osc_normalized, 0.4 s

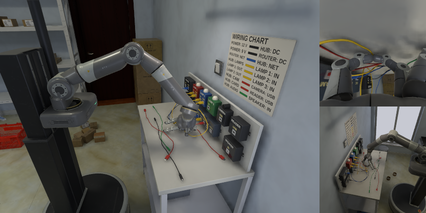R 711 104 7, 5 53 -85, -98 17 5, 0, tips 0 -10 158, 30 127 154, 0 9 161, -30 125 157. Camera 507 -860 671, 4 89 -45, 100 -4 -1

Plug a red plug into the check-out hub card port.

[-0.072, -0.144, 0.039, 0.004, -0.005, -0.042, 1.00, 0.000, 0.068, -0.063, 0.000, -0.032, 0.025, 0.000, -0.154, -0.107, 0.000, -0.063, 0.051]
